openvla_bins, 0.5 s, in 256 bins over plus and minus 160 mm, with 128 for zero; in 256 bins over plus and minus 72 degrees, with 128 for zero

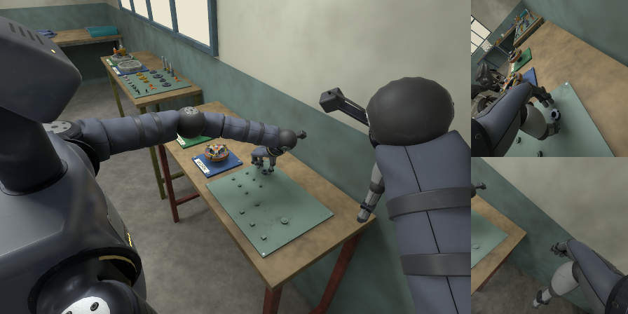R 249 72 432, 0 81 59, 83 -33 45, 96, tips 15 -12 123, 21 106 124, 4 106 125, -13 107 122, -28 104 102. L 116 45 1029, 0 81 59, 58 48 -66, 39, tips 15 -20 124, 24 -74 125, 6 -74 125, -10 -40 66, -21 -39 60. Base. Camera 672, 0 -80 -60

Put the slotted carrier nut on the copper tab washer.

128 128 128 128 128 128 255 128 128 128 128 128 128 128 128 128 128 128 128 128 128 128 128 133 132 128 128 128 103 128 128 128 128 128 128 128 128 128 128 128 128 128 128 128 128 128 128
